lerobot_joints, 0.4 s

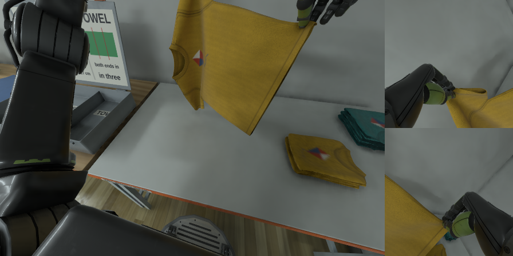R joints 156 15 -111 98 -97 98 -84, 462 -101 426, 46 -28 -84, 72 -44 54, 0, tips 16 38 123, 21 47 125, 6 47 125, -12 47 122, -27 49 110. L joints 117 25 -53 53 80 -74 0, 618 153 515, 46 -28 -84, -72 43 -54, 0, tips 15 -39 126, 22 -52 126, 6 -49 127, -12 -47 122, -27 -49 110. Torso joints 292. Base. Camera 99 22 460, 65 18 -73, 27 -96 0
{"right_j1.pos": 156.1, "right_j2.pos": 15.3, "right_j3.pos": -110.7, "right_j4.pos": 98.3, "right_j5.pos": -96.7, "right_j6.pos": 98.4, "right_j7.pos": -83.9, "right_grip.pos": 0, "right_thumb_x.pos": 15.7, "right_thumb_y.pos": 37.9, "right_thumb_z.pos": 122.8, "right_index_x.pos": 20.9, "right_index_y.pos": 47.3, "right_index_z.pos": 124.6, "right_middle_x.pos": 5.7, "right_middle_y.pos": 46.8, "right_middle_z.pos": 125.5, "right_ring_x.pos": -12.5, "right_ring_y.pos": 47.2, "right_ring_z.pos": 122.0, "right_little_x.pos": -27.2, "right_little_y.pos": 49.2, "right_little_z.pos": 109.6, "left_j1.pos": 116.7, "left_j2.pos": 25.4, "left_j3.pos": -52.5, "left_j4.pos": 52.8, "left_j5.pos": 80.5, "left_j6.pos": -73.5, "left_j7.pos": 0.4, "left_grip.pos": 0, "left_thumb_x.pos": 15.2, "left_thumb_y.pos": -39.4, "left_thumb_z.pos": 125.6, "left_index_x.pos": 21.7, "left_index_y.pos": -52.3, "left_index_z.pos": 126.2, "left_middle_x.pos": 6.4, "left_middle_y.pos": -49.3, "left_middle_z.pos": 126.6, "left_ring_x.pos": -12.5, "left_ring_y.pos": -47.1, "left_ring_z.pos": 121.9, "left_little_x.pos": -27.2, "left_little_y.pos": -49.3, "left_little_z.pos": 109.6, "t1.pos": 291.9, "forward.pos": 0.0, "left.pos": 0.0, "turn_left.pos": 0.0}

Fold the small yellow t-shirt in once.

{"right_j1.pos": 156.1, "right_j2.pos": 15.4, "right_j3.pos": -110.7, "right_j4.pos": 98.3, "right_j5.pos": -96.7, "right_j6.pos": 98.4, "right_j7.pos": -83.9, "right_grip.pos": 0, "right_thumb_x.pos": 19.5, "right_thumb_y.pos": 65.7, "right_thumb_z.pos": 109.2, "right_index_x.pos": 18.8, "right_index_y.pos": 29.1, "right_index_z.pos": 115.6, "right_middle_x.pos": 5.0, "right_middle_y.pos": 38.3, "right_middle_z.pos": 120.0, "right_ring_x.pos": -12.5, "right_ring_y.pos": 48.0, "right_ring_z.pos": 122.0, "right_little_x.pos": -27.5, "right_little_y.pos": 49.6, "right_little_z.pos": 109.6, "left_j1.pos": 116.7, "left_j2.pos": 25.4, "left_j3.pos": -52.5, "left_j4.pos": 52.8, "left_j5.pos": 80.5, "left_j6.pos": -73.5, "left_j7.pos": 0.4, "left_grip.pos": 0, "left_thumb_x.pos": 20.0, "left_thumb_y.pos": -77.9, "left_thumb_z.pos": 106.0, "left_index_x.pos": 18.8, "left_index_y.pos": -31.4, "left_index_z.pos": 116.6, "left_middle_x.pos": 4.9, "left_middle_y.pos": -38.1, "left_middle_z.pos": 120.0, "left_ring_x.pos": -12.4, "left_ring_y.pos": -47.9, "left_ring_z.pos": 121.9, "left_little_x.pos": -27.1, "left_little_y.pos": -49.7, "left_little_z.pos": 109.5, "t1.pos": 291.9, "forward.pos": 0.0, "left.pos": -0.2, "turn_left.pos": 0.0}
